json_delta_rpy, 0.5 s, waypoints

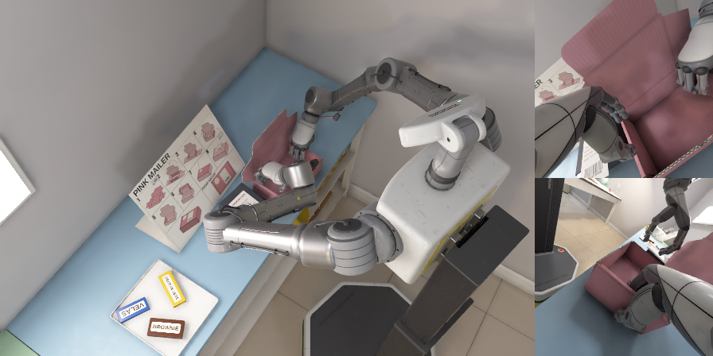R 601 -155 805, -2 7 -100, -31 95 7, 4, tips 16 37 134, 24 59 135, 6 57 135, -12 55 132. L 546 41 893, 2 0 -100, -99 -12 -2, 49, tips 13 -18 134, 25 -83 136, 7 -84 135, -12 -84 131. Base. Camera -158 733 2527, 38 -36 -85, -68 -74 1

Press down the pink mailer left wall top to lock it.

{"right": {"position": {"x": 0.1, "y": -0.2, "z": 0.1}, "rotation": {"roll": 0.0, "pitch": 0.0, "yaw": -0.1}, "grip": 0.00, "thumb": {"thumb_x": 1.6, "thumb_y": 20.1, "thumb_z": -6.7}, "index": {"index_x": -1.5, "index_y": -10.2, "index_z": -3.9}, "middle": {"middle_x": -0.4, "middle_y": -5.9, "middle_z": -2.8}, "ring": {"ring_x": 0.3, "ring_y": -3.9, "ring_z": -1.6}}, "left": {"position": {"x": 1.9, "y": 8.5, "z": -2.5}, "rotation": {"roll": 0.1, "pitch": 0.5, "yaw": -0.7}, "thumb": {"thumb_x": 0.2, "thumb_y": 0.0, "thumb_z": -0.8}, "index": {"index_x": -0.1, "index_y": 0.2, "index_z": -0.2}}, "base": {"forward": 0.0, "left": 0.1, "turn_left": 0.0}}
